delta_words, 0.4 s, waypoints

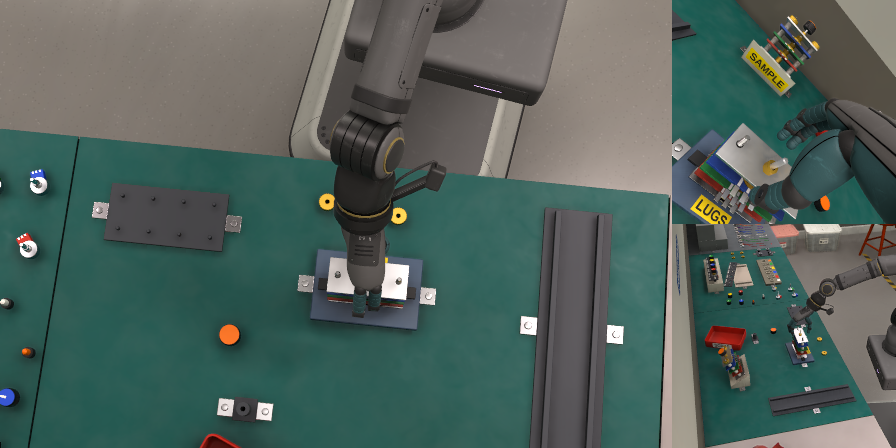R 30 1225 194, 4 100 -2, -11 -1 -99, 53, tips 13 6 104, 18 72 105, 3 72 105. Base. Camera 1344, -1 98 21, 100 1 0

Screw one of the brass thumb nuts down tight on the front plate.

R up 5 near 1 tipaway 0 close 1t500501500i500499500m500499500
